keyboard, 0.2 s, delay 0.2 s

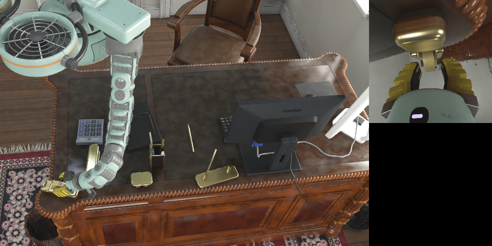R -379 1440 768, -80 58 14, -17 0 -99, 41. Camera 1503, 6 79 61, 100 -8 0

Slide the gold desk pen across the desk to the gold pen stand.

> d13 r21 s3 x2
